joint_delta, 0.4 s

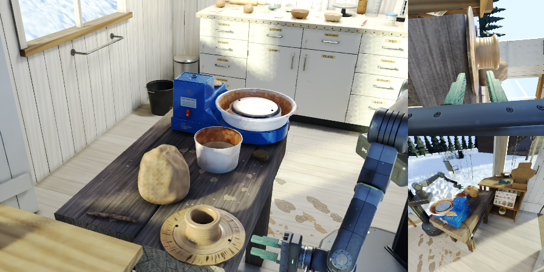R joints -37 89 38 84 -78 37, 758 239 14, 77 -64 -4, 3 -3 100, 34. Torso joints 475. Base. Camera 1162 991 801, -28 -84 -47, -95 31 1

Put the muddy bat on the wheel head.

R527536452468509495490 B500500500
